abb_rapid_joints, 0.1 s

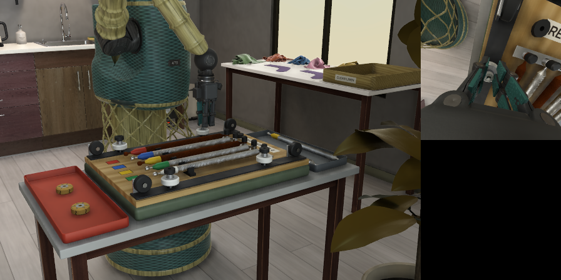R joints 134 19 28 127 -69 -36 -10, 563 -110 121, 0 -1 -100, 99 -11 0, 19. Torso joints 583. Base. Camera 1875 -1135 556, -75 60 -29, 62 78 -1
MoveAbsJ [134.4,19.0,28.4,127.4,-69.3,-35.9,-9.9], vmax, fine, tool0;
g_MoveTo 18.7;
Set_torso [582.7];
Set_base [0.0,0.0,0.0];

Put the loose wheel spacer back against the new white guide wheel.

MoveAbsJ [134.4,19.0,28.1,127.7,-69.9,-35.2,-9.5], vmax, fine, tool0;
g_MoveTo 0.3;
